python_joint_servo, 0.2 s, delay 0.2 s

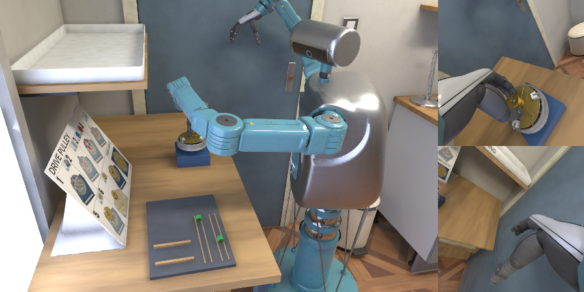R joints 158 68 -94 101 -80 103 -146, 417 -365 383, 0 0 -100, 100 0 0, 96, tips 15 -12 123, 21 106 124, 4 106 125. L joints 104 29 -85 81 112 -67 -34, 546 55 128, 0 1 -100, -10 100 1, 34, tips 15 -22 124, 24 -71 126, 6 -71 126. Torso joints 246. Base. Camera 215 1153 694, 17 -86 -48, -98 -21 2
right.servo_j([2.752, 1.183, -1.644, 1.763, -1.388, 1.795, -2.546])
right.gripper.move(0.096)
right.move_thumb(0.015, -0.012, 0.123)
right.move_index(0.021, 0.106, 0.124)
right.move_middle(0.004, 0.106, 0.125)
left.servo_j([1.821, 0.500, -1.476, 1.415, 1.959, -1.171, -0.601])
left.gripper.move(0.034)
left.move_thumb(0.015, -0.022, 0.124)
left.move_index(0.024, -0.071, 0.126)
left.move_middle(0.006, -0.071, 0.126)
torso.move(0.246)
base.move(0.000, 0.000, 0.000)

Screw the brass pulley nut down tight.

right.servo_j([2.757, 1.179, -1.641, 1.756, -1.386, 1.801, -2.548])
left.servo_j([2.014, 0.575, -1.701, 1.771, 1.464, -0.977, 0.559])
left.move_thumb(0.016, -0.023, 0.124)
torso.move(0.243)
